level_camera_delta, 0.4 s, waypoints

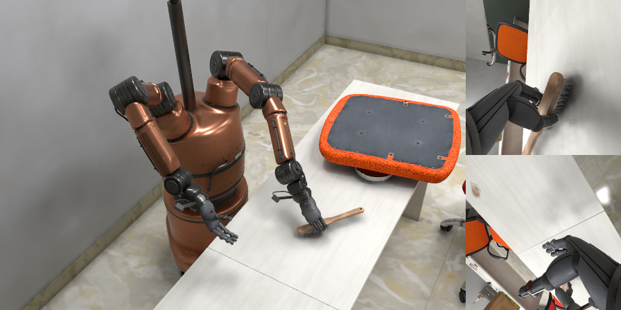R -88 1065 986, 83 -3 -55, 1 100 -3, 81, tips 12 -7 104, 18 86 105, 3 87 105, -10 87 102. L 192 1221 1122, 36 93 11, -28 0 96, 18, tips 13 -21 104, 18 -52 105, 3 -51 105, -11 -54 102. Camera 1241, -5 62 78, 100 7 0

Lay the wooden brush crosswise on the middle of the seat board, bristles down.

Rt500500500i500500500m500501500r500500500 L500485500500500500484t501478494i500511496m501508497r500502499
